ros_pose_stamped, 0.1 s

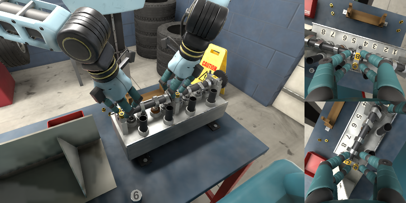R 469 -103 195, -14 25 -96, 87 50 0, 20, tips 19 -19 131, 19 18 131, -19 18 131, -19 -18 131. L 460 62 194, -28 -8 -96, -27 96 0, 20, tips 19 18 131, 19 -18 131, -19 -18 131, -19 18 131. Base. Camera 800 -191 509, -66 35 -66, 47 89 0
right_pose: {position: {x: 0.4694, y: -0.1030, z: 0.1946}, orientation: {x: -0.496, y: -0.856, z: -0.075, w: 0.127}}
right_gripper: {position: 0.0202}
right_thumb: {thumb_x: 0.0186, thumb_y: -0.0188, thumb_z: 0.1307}
right_index: {index_x: 0.0186, index_y: 0.0176, index_z: 0.1307}
right_middle: {middle_x: -0.0186, middle_y: 0.0176, middle_z: 0.1310}
right_ring: {ring_x: -0.0186, ring_y: -0.0179, ring_z: 0.1310}
left_pose: {position: {x: 0.4599, y: 0.0618, z: 0.1936}, orientation: {x: 0.134, y: -0.980, z: 0.020, w: 0.147}}
left_gripper: {position: 0.0196}
left_thumb: {thumb_x: 0.0186, thumb_y: 0.0183, thumb_z: 0.1310}
left_index: {index_x: 0.0186, index_y: -0.0175, index_z: 0.1312}
left_middle: {middle_x: -0.0186, middle_y: -0.0181, middle_z: 0.1312}
left_ring: {ring_x: -0.0186, ring_y: 0.0181, ring_z: 0.1310}
base: {forward: 0.0000, left: 0.0000, turn_left: 0.000}

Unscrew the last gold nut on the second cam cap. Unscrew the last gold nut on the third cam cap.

right_pose: {position: {x: 0.4721, y: -0.1020, z: 0.1998}, orientation: {x: -0.554, y: -0.819, z: -0.083, w: 0.123}}
right_gripper: {position: 0.0209}
right_thumb: {thumb_x: 0.0186, thumb_y: -0.0178, thumb_z: 0.1307}
right_index: {index_x: 0.0186, index_y: 0.0191, index_z: 0.1310}
right_middle: {middle_x: -0.0186, middle_y: 0.0196, middle_z: 0.1310}
right_ring: {ring_x: -0.0186, ring_y: -0.0197, ring_z: 0.1314}
left_pose: {position: {x: 0.4602, y: 0.0636, z: 0.1989}, orientation: {x: 0.070, y: -0.986, z: 0.010, w: 0.149}}
left_gripper: {position: 0.0207}
left_thumb: {thumb_x: 0.0186, thumb_y: 0.0187, thumb_z: 0.1311}
left_index: {index_x: 0.0186, index_y: -0.0184, index_z: 0.1316}
left_middle: {middle_x: -0.0186, middle_y: -0.0181, middle_z: 0.1306}
left_ring: {ring_x: -0.0186, ring_y: 0.0183, ring_z: 0.1313}
base: {forward: -0.0001, left: 0.0000, turn_left: 0.000}
